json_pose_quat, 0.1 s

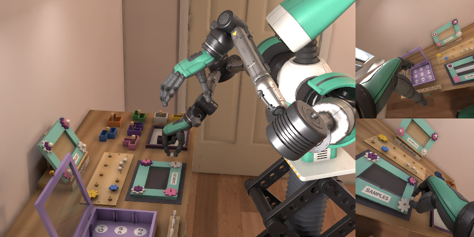R 409 -182 861, 4 0 -100, 95 -31 4, 3, tips 15 33 124, 16 56 125, 7 45 63, -10 42 56, -22 42 51. L 419 125 1188, 0 0 -100, -100 0 0, 96, tips 15 12 123, 21 -106 124, 4 -106 125, -13 -107 122, -28 -104 102. Camera 616 1190 1617, -15 -90 -41, -99 15 2
{"right": {"position": [0.409, -0.182, 0.861], "rotation": [0.013, 0.810, 0.586, 0.014], "gripper": 0.003, "thumb": [0.015, 0.033, 0.124], "index": [0.016, 0.056, 0.125], "middle": [0.007, 0.045, 0.063], "ring": [-0.010, 0.042, 0.056], "little": [-0.022, 0.042, 0.051]}, "left": {"position": [0.419, 0.125, 1.188], "rotation": [0.001, 0.707, -0.707, 0.001], "gripper": 0.096, "thumb": [0.015, 0.012, 0.123], "index": [0.021, -0.106, 0.124], "middle": [0.004, -0.106, 0.125], "ring": [-0.013, -0.107, 0.122], "little": [-0.028, -0.104, 0.102]}}

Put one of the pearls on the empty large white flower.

{"right": {"position": [0.395, -0.175, 0.851], "rotation": [0.013, 0.800, 0.600, 0.014], "gripper": 0.000, "thumb": [0.016, 0.046, 0.120], "index": [0.018, 0.043, 0.120], "middle": [0.007, 0.045, 0.062], "ring": [-0.011, 0.042, 0.057]}}
